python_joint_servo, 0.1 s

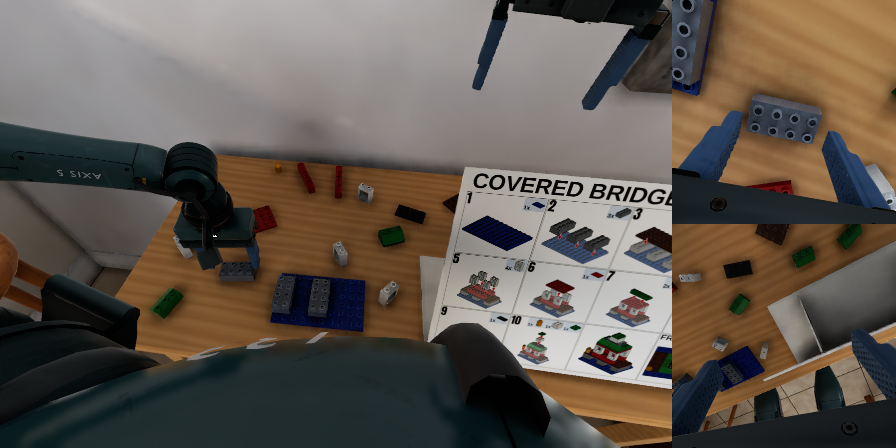R joints 111 15 -88 70 -73 103 -123, 507 -56 345, 0 1 -100, 0 -100 -1, 110. L joints 98 78 -124 130 -106 69 -103, 310 313 46, 0 0 -100, -39 92 0, 69. Torso joints 350. Base. Head 22 50. Camera 100 28 513, 59 24 -77, 37 -93 0
right.servo_j([1.944, 0.265, -1.542, 1.220, -1.268, 1.802, -2.145])
right.gripper.move(0.110)
left.servo_j([1.706, 1.356, -2.157, 2.265, -1.853, 1.210, -1.791])
left.gripper.move(0.069)
torso.move(0.350)
base.move(0.000, 0.000, 0.000)
head.move(0.380, 0.878)

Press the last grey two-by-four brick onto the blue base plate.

left.servo_j([1.674, 1.339, -2.168, 2.248, -1.881, 1.177, -1.780])
left.gripper.move(0.029)
head.move(0.379, 0.878)
